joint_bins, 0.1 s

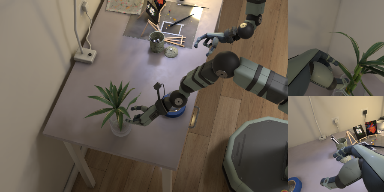R joints 102 37 15 128 -59 54 -26, 479 -123 148, 45 76 -47, 84 -54 -7, 57, tips 12 5 104, 20 74 105, 6 74 105, -9 34 56. L joints 110 -8 2 85 46 28 120, 678 286 182, 90 -8 -43, -9 -100 1, 25, tips 13 -13 105, 12 -65 105, 5 -37 62, -9 -34 56. Torso joints 726. Camera 345 965 1582, 19 -48 -86, -96 -29 -5

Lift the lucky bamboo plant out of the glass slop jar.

128 128 128 128 128 128 128 181 128 128 128 128 128 128 128 128 128 128 128 128 126 128 127 122 126 125 125 80 128 128 128 128 128 128 128 128 128 128 128 128 128
